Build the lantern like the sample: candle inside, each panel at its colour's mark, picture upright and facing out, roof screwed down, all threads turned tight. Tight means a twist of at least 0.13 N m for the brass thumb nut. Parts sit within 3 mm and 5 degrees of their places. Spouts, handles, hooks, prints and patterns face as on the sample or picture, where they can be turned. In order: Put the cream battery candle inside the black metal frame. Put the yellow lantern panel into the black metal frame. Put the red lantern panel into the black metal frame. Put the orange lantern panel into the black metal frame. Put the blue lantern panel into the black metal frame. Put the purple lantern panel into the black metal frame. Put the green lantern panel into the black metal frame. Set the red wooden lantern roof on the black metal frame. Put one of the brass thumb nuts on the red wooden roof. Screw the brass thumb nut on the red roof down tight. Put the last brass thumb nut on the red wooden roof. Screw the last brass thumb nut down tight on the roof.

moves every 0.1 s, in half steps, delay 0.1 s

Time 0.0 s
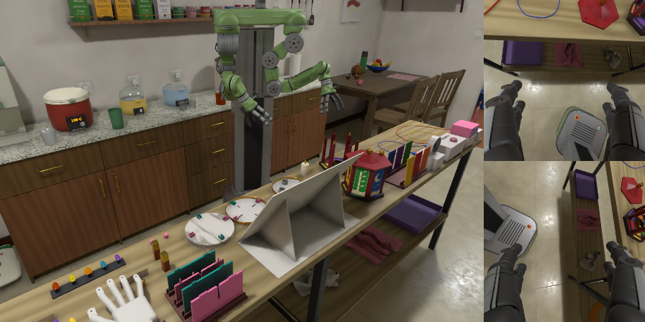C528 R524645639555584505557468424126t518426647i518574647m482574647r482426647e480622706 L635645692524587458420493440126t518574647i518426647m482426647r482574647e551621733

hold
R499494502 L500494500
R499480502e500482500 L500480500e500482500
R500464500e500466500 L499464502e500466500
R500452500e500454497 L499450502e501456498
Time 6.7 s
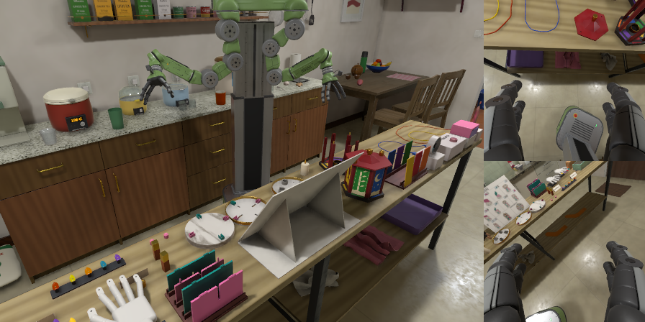C528 R394607627513563424403524504126t518426647i518574647m482574647r482426647e452599697 L634627692524587458420493440126t518574647i518426647m482426647r482574647e551604733

R483504530514494514500
R491502521509496508500
R497500510505498504500
Re517466504
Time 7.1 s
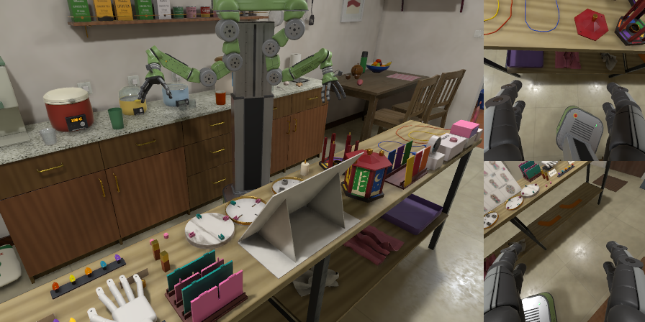C528 R390608633510571430401515502126t518426647i518574647m482574647r482426647e450597697 L634627692524587458420493440126t518574647i518426647m482426647r482574647e551604733

R502498501
Re515476504
Re512484502
hold
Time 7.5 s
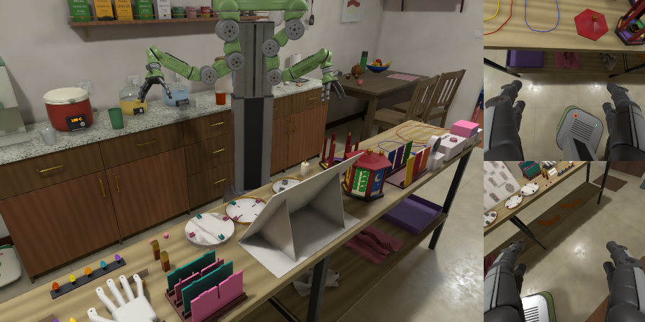C528 R390608633510571430401515501126t518426647i518574647m482574647r482426647e451595698 L634627692525587458420493440126t518574647i518426647m482426647r482574647e551604733

hold
Rt500504500i500496500m500496500r500504500 L515502497t500496500i500504500m500504500r500496500
Rt500509500i500491500m500491500r500509500 L533506491500500497500t500490500i500510500m500510500r500490500
Rt500512500i500489500m500488500r500511500 L562510482501500493500t500488500i500512500m500512500r500488500
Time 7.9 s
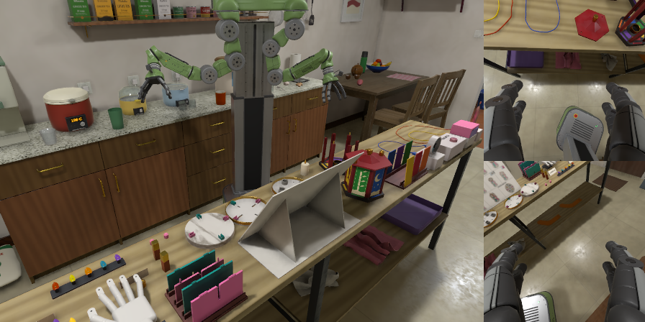C528 R390608633510571430401515501122t518431647i518569647m482569647r482431647e452594698 L637628691525587458420494440122t518569647i518431647m482431647r482569647e554605733

Rt500510500i500489500m500489500r500511500 L587516474503502490500t500490500i500511500m500511500r500489500
Rt500507500i500489500m500489500r500511500 L604514459502504488500t500493500i500511500m500511500r500489500
Rt500505500i500489500m500489500r500511500 L607512446503506487500t500495500i500511500m500511500r500489500
Rt500505500i500489500m500489500r500511500 L596504426502510486500t500495500i500511500m500511500r500489500
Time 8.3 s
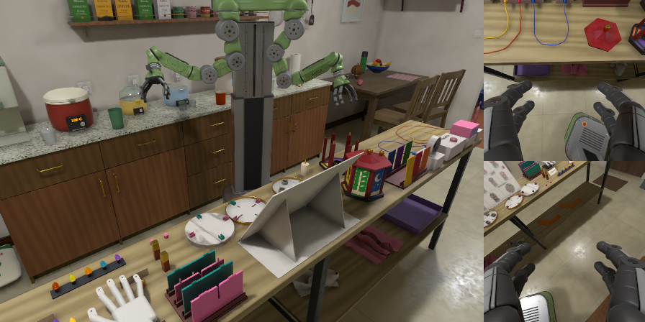C528 R390608633510571430401515501099t518441647i518557647m482556647r482443647e452594698 L654631685530586459419500442099t518558647i518444647m482444647r482556647e566608731

Rt500506500i500489500m500489500r500511500 L575496407503516484500t500494500i500511500m500511500r500489500
Rt500507500i500489500m500489500r500511500 L544488391502520486500t500493500i500511500m500511500r500489500e565506469
Rt500508500i500489500m500489500r500511500e504496501 L515484382500524484500t500492500i500511500m500511500r500489500e551504464
Rt500509500i500489500m500489500r500511500 L488484380499528486500t500491500i500512500m500512500r500488500e534502466
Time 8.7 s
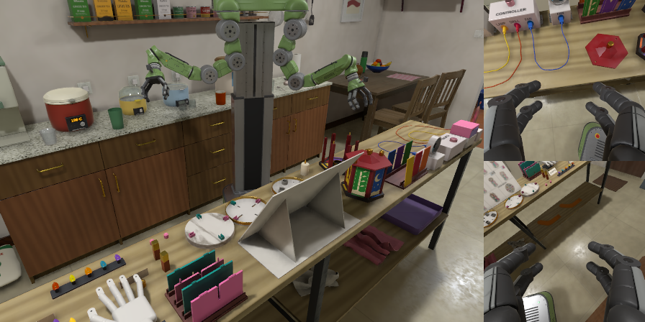C528 R390608633510571430401515501078t518449647i518543647m482543647r482457647e452594698 L668630664533584457413509452078t518550647i518457647m482457647r482543647e584610724

Rt500509500i500489500m500489500r500511500 L468484382499528489500t500491500i500511500m500511500r500489500
Rt500509500i500495500m500495500r500505500 L453484388498528490500t500491500i500505500m500505500r500495500
Rt500509500i500495500m500496500r500505500 L441486393498530490500t500490500i500504500m500504500r500496500
Rt500503499i500498499m500498499r500502499 L429488401498530493500t500499499
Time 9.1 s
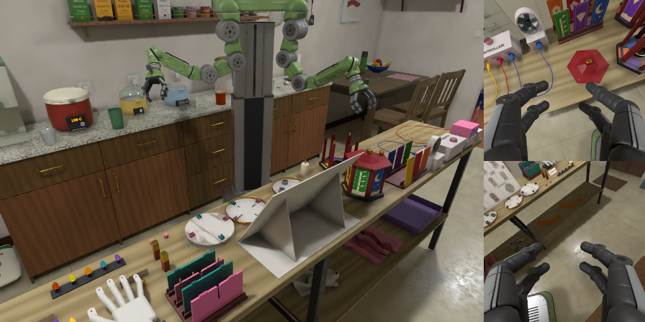C528 R390608632510571430401515501056t518461647i518533647m482533647r482467647e452593698 L661627639530581450406517470056t518539647i518467647m482467647r482533647e590609717

Rt500509498i500484496m500484496r500516496 L421488408498528493500t500491498i500516496m500516496r500484496
Rt500502500i500499500m500499500r500501500 L413490414498528493500t500497500i500501500m500501500r500499500
Rt500504501 L405490421498528493500t500495500
Rt500502501 L400490430497528495500
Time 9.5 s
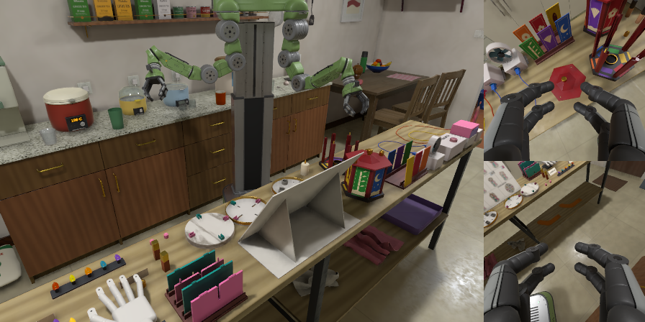C528 R390608632510571430401515501042t518467646i518526646m482526646r482474646e452593698 L643625620524580445403522490042t518532646i518475646m482475646r482525646e589608711

L398490435495530496500
L396492444495530496500
Re500498500 L390492450498528496500e482506485
L387494458498528496500
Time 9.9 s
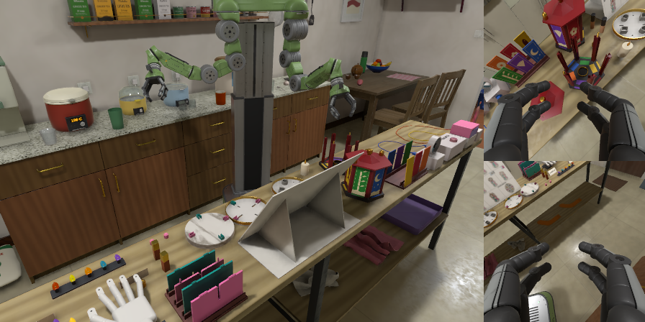C528 R390608632510571430401515501045t518470647i518530647m482530647r482470647e452593698 L621623606515578439404526510045t518531646i518470647m482470647r482530647e585608708

L386492462497528497500
L384492471497528497500
L380492478497528497500
L380494488497528497500
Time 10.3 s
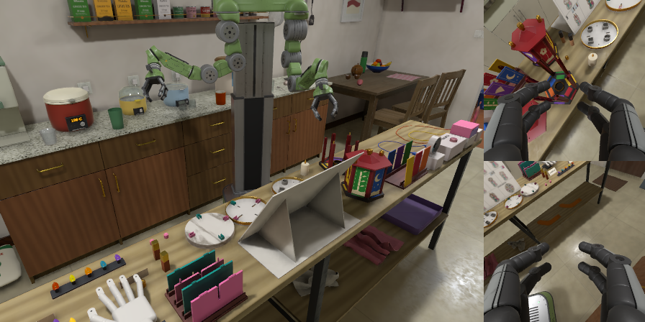C528 R390608632510571430401515501045t518470647i518530647m482530647r482470647e452593698 L596622598505577436409529528045t518531646i518470647m482470647r482530647e581609705

L380494494497528497500
L379494498496528499500
L379494501496528499500
L380494507496528499500
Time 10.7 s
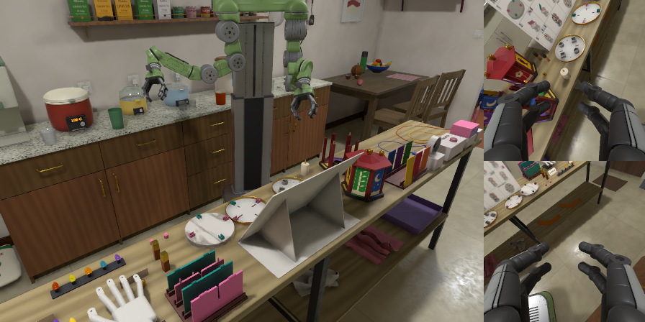C528 R390608632510571430401515501045t518470647i518530647m482530647r482470647e452593698 L570621596494575434417532545045t518531646i518470647m482470647r482530647e576609706

L380494509496528499500
L381494515496528499500
L379494517496526499500
L381494518496526499500
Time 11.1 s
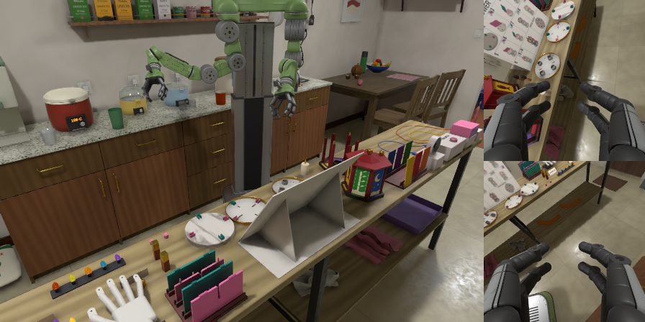C528 R390608632510571430401515501045t518470647i518530647m482530647r482470647e452593698 L543620598483574435427536559045t518531646i518470647m482470647r482530647e571608706

L387494517493526499500
L406496516494522501500
L429496514496516502500
L460496508497510500500
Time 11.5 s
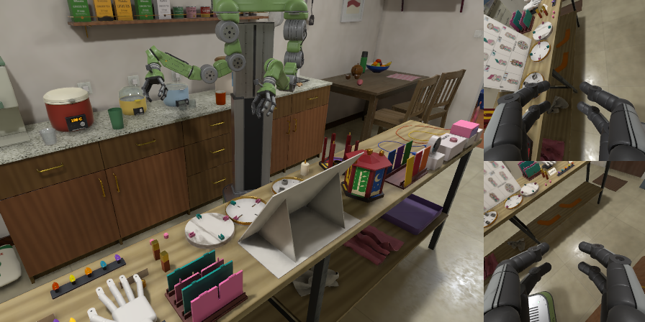C528 R390608632510571430401515501045t518470647i518530647m482530647r482470647e452593698 L519619601472571435439539569045t518531646i518470647m482470647r482530647e565608705

L483498504
L497498503
hold
hold
hold
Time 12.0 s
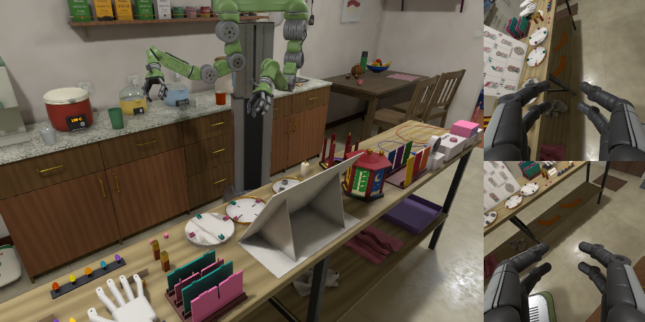C528 R390608632510571430401515501045t518470647i518530647m482530647r482470647e452593698 L517619601471571436440539570045t518531646i518470647m482470647r482530647e565608704

hold
R503496505 L502496504
L503496505
hold
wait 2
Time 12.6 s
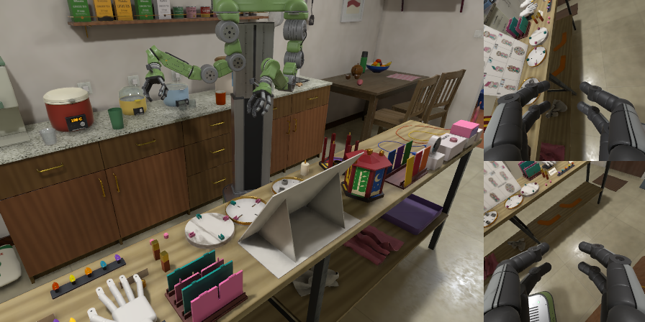C528 R390608633510571430401515501045t518470647i518530647m482530647r482470647e452593698 L517618602471571436440539570045t518531646i518470647m482470647r482530647e565608705

hold
B504504499
B512511498
B521520496
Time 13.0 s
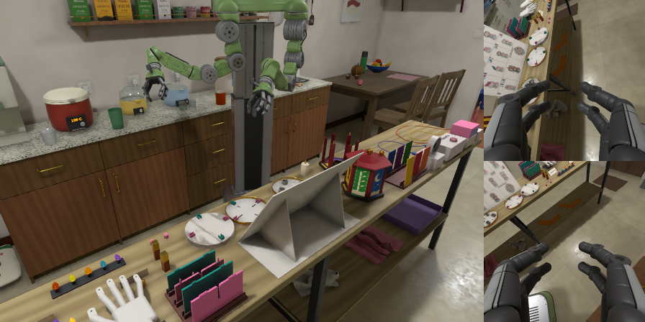C528 R390608633510571430401515502045t518470647i518530647m482530647r482470647e453593698 L517618601471571435441540570045t518531646i518470647m482470647r482530647e565608704

B529527494
B536534493
B542539492
B547543492
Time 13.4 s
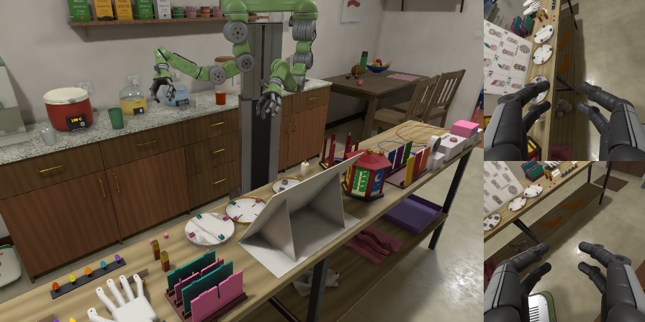C528 R406608623508571430401515504045t518470647i518530647m482530647r482470647e470593687 L533618589470571436442539571045t518531646i518470647m482470647r482530647e583608691

B549545491
B550545490
B549545490
B547543491
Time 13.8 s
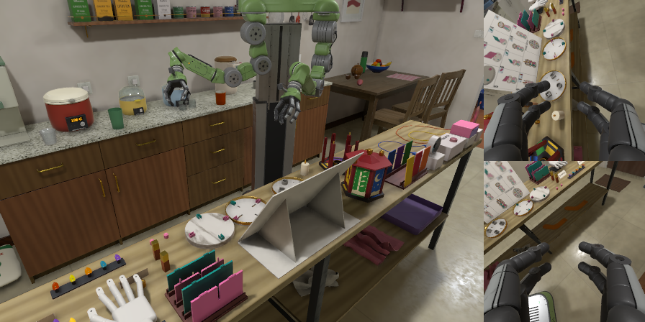C528 R424608611506571430401515506045t518470647i518530647m482530647r482470647e486593676 L549618574468571437444539573045t518531646i518470647m482470647r482530647e599608678

B543540492
B538535493
L499498504 B531529494
B524522495
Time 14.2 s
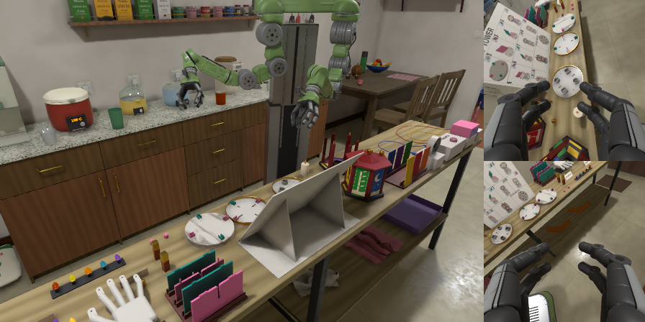C528 R441608600505571430401515508045t518470647i518530647m482530647r482470647e505593662 L565618560466571438445539574045t518531646i518470647m482470647r482530647e618608661

B516515497
hold
hold
hold
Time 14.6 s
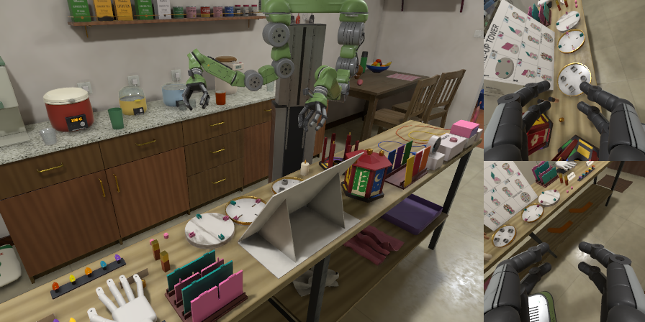C528 R447608596504571430401515509045t518470647i518530647m482530647r482470647e513593657 L571618555466571438446539574045t518531646i518470647m482470647r482530647e626608655

hold
hold
hold
hold
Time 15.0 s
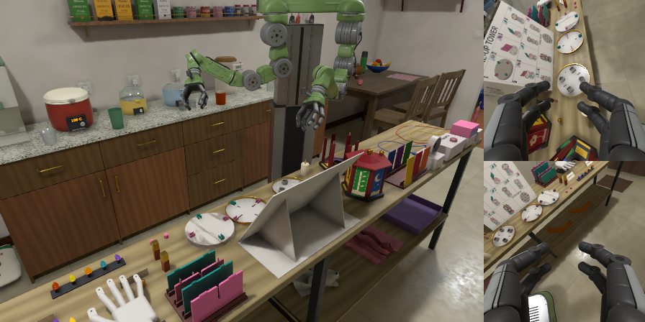C528 R445608597504571429402515509045t518470647i518530647m482530647r482470647e512593657 L569618556466571438446540574045t518531646i518470647m482470647r482530647e625608655

hold
hold
hold
hold
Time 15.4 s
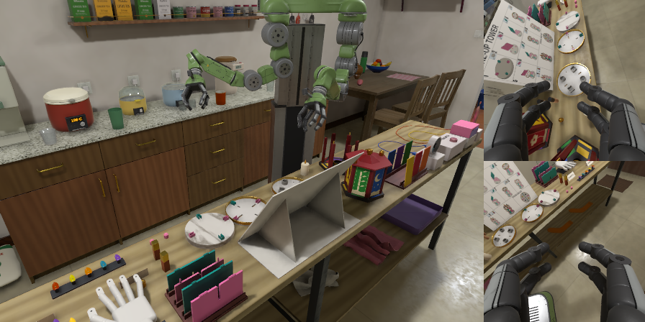C528 R446608596504571430402515509045t518470647i518530647m482530647r482470647e513593657 L570618556466571438446539574045t518531646i518470647m482470647r482530647e625608655

L503506502505502496500
L505516503510504493500
L505528503518506486500
L504542505526508477500
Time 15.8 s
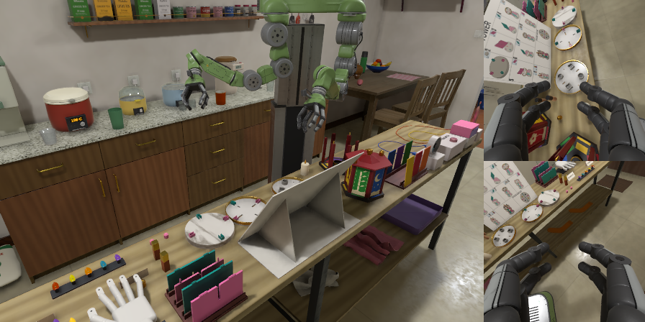C528 R446608597504571430402515509045t518470647i518530647m482530647r482470647e513593657 L570622556469577444450537578045t518531646i518470647m482470647r482530647e624606652

L503550507531510473500
L501554508534512473500
L501554508536514474500
L504554508537514472500
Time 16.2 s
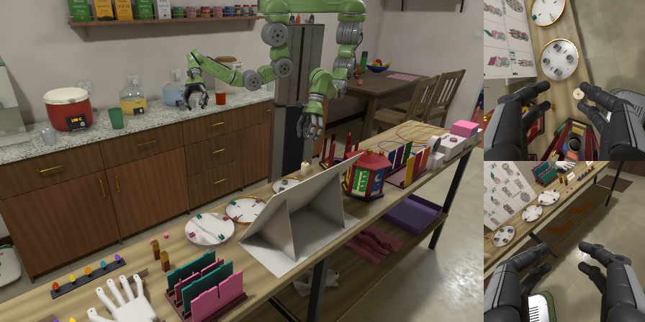C528 R445608596504571430402515509045t518470647i518530647m482530647r482470647e513593657 L570632558480591463462527588045t518531646i518470647m482470647r482530647e620602645

L505554506537514475500
L504554508536514477500
L503544507530512482500
L503532507522510486500
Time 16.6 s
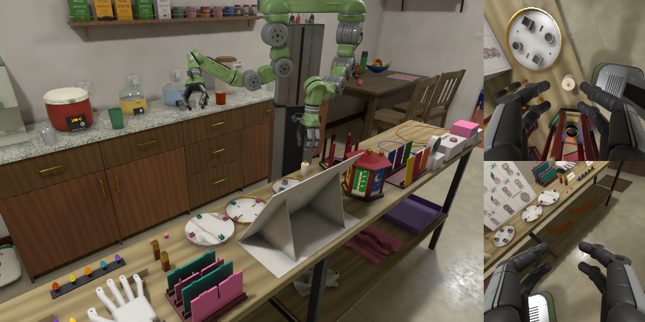C528 R445608596504571430402515509045t518470647i518530647m482530647r482470647e513593657 L571645560496600493476506597045t518531646i518470647m482470647r482530647e612592631

L504518505513506492500
L502508504507502497500
L502502504503500500500
hold
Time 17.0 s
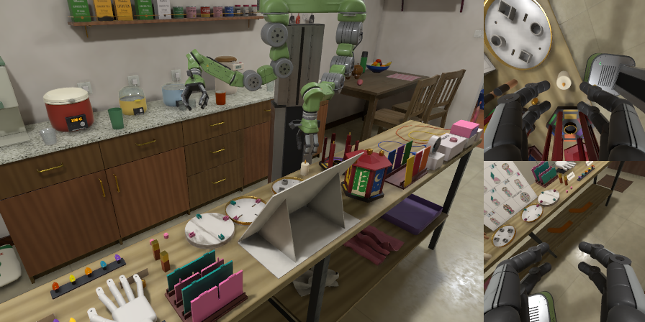C528 R445608597504571430402515509045t518470647i518530647m482530647r482470647e513593657 L571648560500600500478500598045t518531646i518470647m482470647r482530647e610590628

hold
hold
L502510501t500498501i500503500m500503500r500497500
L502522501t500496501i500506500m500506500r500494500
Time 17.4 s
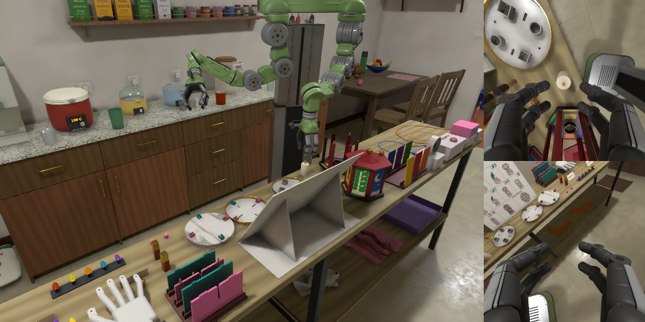C528 R445608597504571430402515509045t518470647i518530647m482530647r482470647e513593657 L572648560500600500478500598045t518531646i518470647m482470647r482530647e610590627

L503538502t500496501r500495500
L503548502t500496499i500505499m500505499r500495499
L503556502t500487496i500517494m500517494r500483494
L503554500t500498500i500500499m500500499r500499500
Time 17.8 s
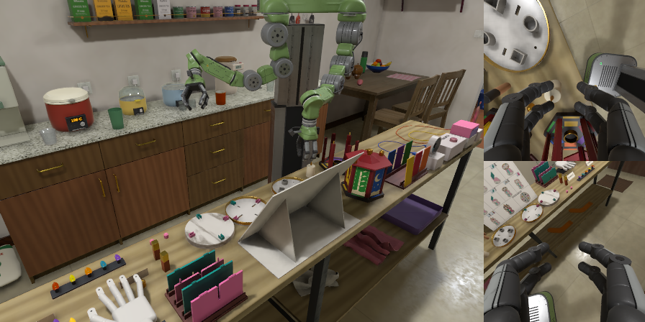C528 R445608597504571430402515509045t518470647i518530647m482530647r482470647e513593657 L572659560500600500478500598027t518523646i518480645m482480645r482521645e610592627

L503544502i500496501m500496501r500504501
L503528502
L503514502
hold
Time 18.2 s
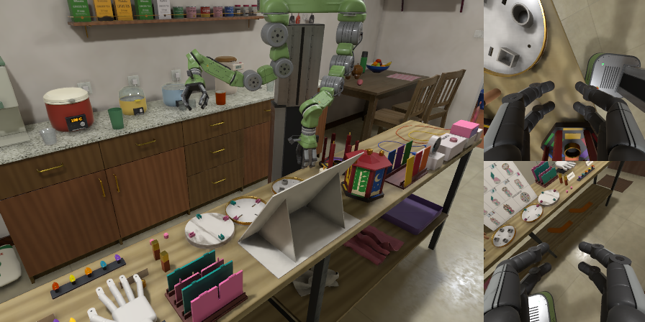C528 R445608596504571430402515509045t518470647i518530647m482530647r482470647e513593657 L572666560500600500478500598032t518524647i518476646m482476646r482524646e610593627

hold
L500498503
L500496503t500503499i500497500m500497500r500503500
L502488501t500506499i500494500m500494500r500506500
L507474497t500506500
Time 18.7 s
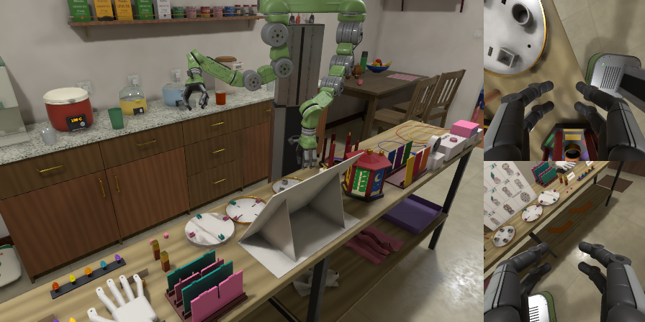C528 R445608597504571430402515509045t518470647i518530647m482530647r482470647e513593657 L572665560500600500478500598038t518527646i518473646m482473646r482527646e610593627

L524458487500492500500
L541444473500482500500
L562442458500474500500
L569448451500472500500e524478466
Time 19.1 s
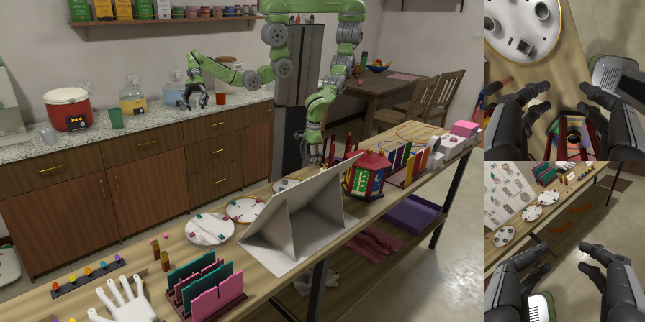C528 R445608597504571429402515509045t518470647i518530647m482530647r482470647e513593657 L579655554500600500468500595045t518531647i518470646m482470646r482530646e613590624

L563460456500476500500
L548470468500482500500
L527480483500490500500
L512490496500496500500
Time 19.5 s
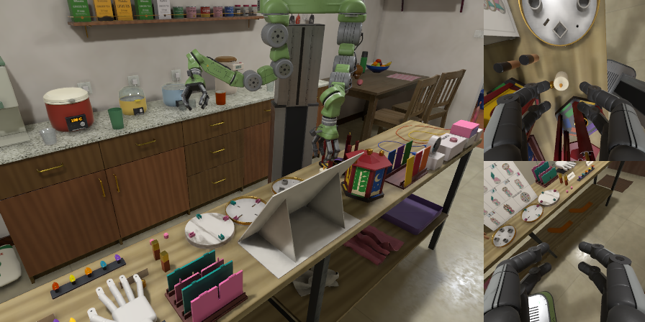C528 R446608596504571430402515509045t518470647i518530647m482530647r482470647e512593657 L590649546499600500455500589045t518531647i518470646m482470646r482530646e617587619

L503496502500498500500
hold
hold
hold
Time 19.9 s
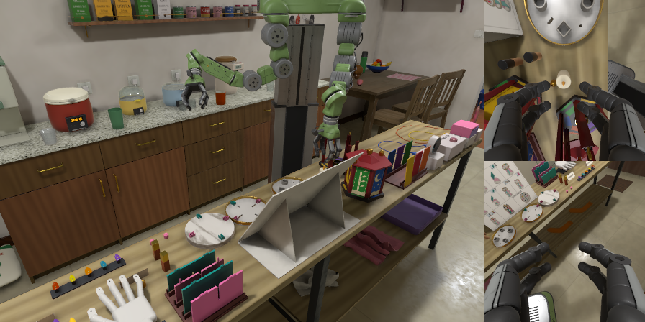C528 R445608597504571429402515509045t518470647i518530647m482530647r482470647e512593657 L590649546500600500454500589045t518531647i518470646m482470646r482530646e617586619

L502510501t500497500i500502500m500502500r500498500
L500522500t500495500i500504500m500504500r500496500
L500538500t500495500i500504500m500504500r500496500
L500548500498500499500t500499500i500501500m500501500r500499500
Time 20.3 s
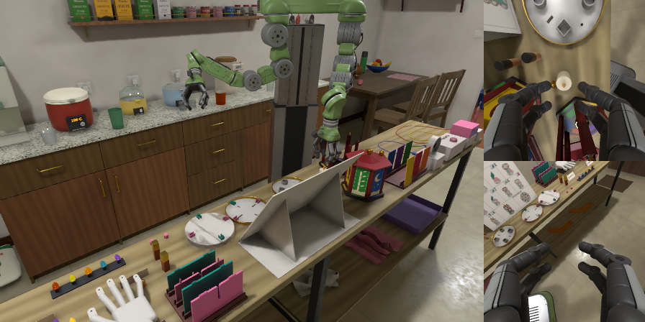C528 R446608597504571430402515509045t518470647i518530647m482530647r482470647e512593657 L590653546500600500454500589037t518526647i518473646m482473646r482527646e617587618

L502556501t500492497i500512497m500512497r500488497
L502554501t500499500i500501500m500501500r500499500
L502544504t500494498i500508498m500508498r500492498
L500528503t500503502i500497502m500497502r500503502
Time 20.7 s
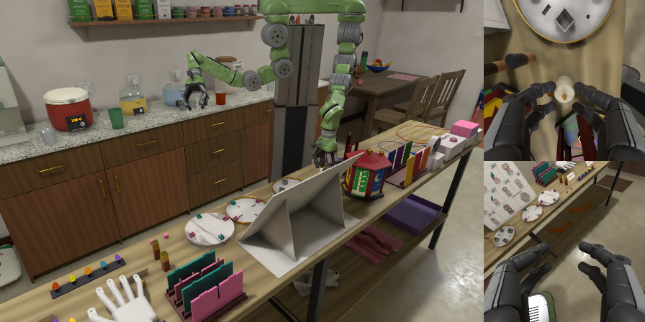C528 R445608596504571430402515509045t518470647i518530647m482530647r482470647e512593657 L590664546500600500454500589028t518523646i518478645m482478645r482522645e616588617

L500514503t500502501
hold
Li500498500m500498500r500502500
hold
Lt500497500i500503500m500503500r500497500
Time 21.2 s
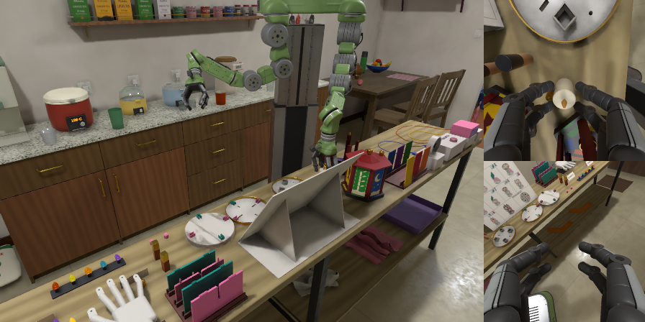C528 R445608597504571430402515509045t518470647i518530647m482530647r482470647e512593657 L589666546500600500454500589032t518524647i518476647m482476647r482524647e616589617

Lt500495500i500505500m500505500r500495500
L503498502t500495500
Lt500495500i500505500m500505500r500495500
Lt500495500i500505500m500505500r500495500
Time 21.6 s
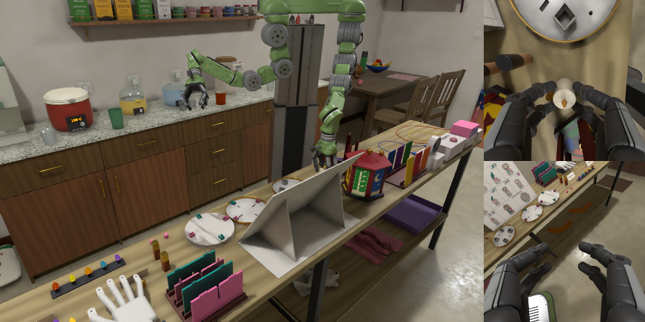C528 R445608596504571430402515509045t518470647i518530647m482530647r482470647e512593657 L590666546500600500454500589022t518518647i518481647m482481647r482519647e616589617

Lt500495500i500505500m500505500r500495500
Lt500495500i500505500m500505500r500495500
Lt500498499i500504499m500504499r500496499
Lt500494497i500510496m500510496r500490496
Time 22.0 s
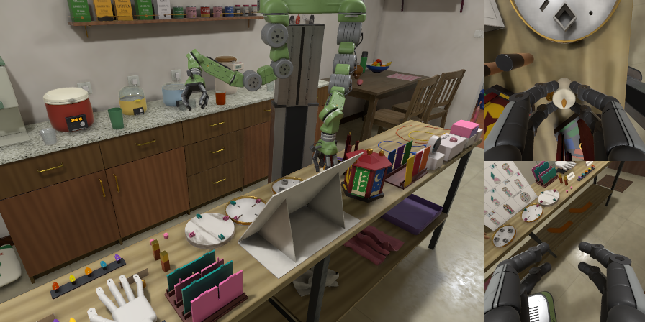C528 R445608597504571430402515509045t518470647i518530647m482530647r482470647e512593657 L590666546500600500454500589015t518515647i518484647m482483647r482516647e616589617

Lt500490495i500516493m500516493r500484493
L502496501t500489496i500516493m500517493r500484493
L502484501t500490496
L500468503m500515494
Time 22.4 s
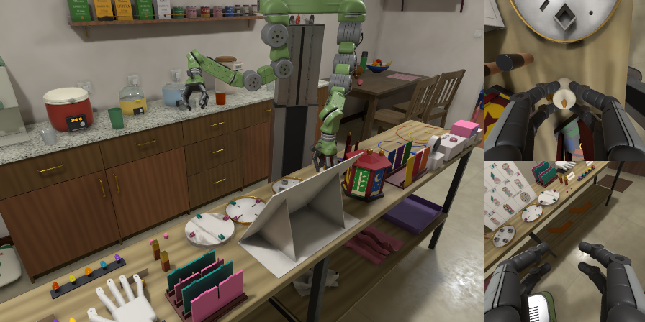C528 R445608596504571430402515509045t518470647i518530647m482530647r482470647e512593657 L590665546500600500454500589012t519513646i518486646m482486646r482514646e616589617

L500442503m500514494
L502416504
L503396502
L502388504e501466496
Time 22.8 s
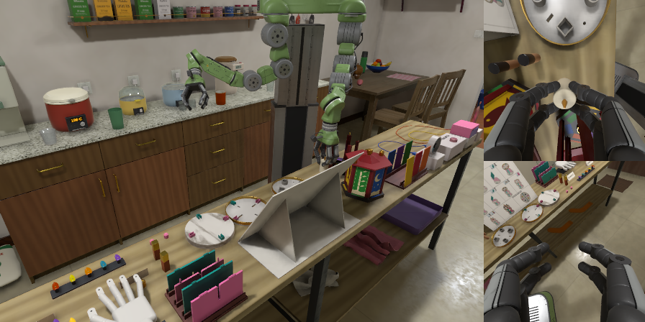C528 R445608596504571430402515509045t518470647i518530647m482530647r482470647e512593657 L590653546500600499454501589012t519513646i518486646m482486646r482514646e616588619

L504384505e497466490
L509388509503502500500
L525410527503506500500
L541436549503510500500
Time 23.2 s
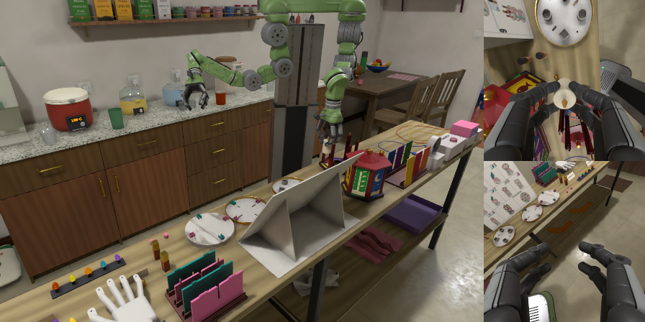C528 R445608596504571430402515509045t518470647i518530647m482530647r482470647e513593657 L591630547500600499455501589012t519513646i518486646m482486646r482514646e617581619

L559464572502514501500
L573480587500516500500
L576490593501518498500
L572490588503518500500
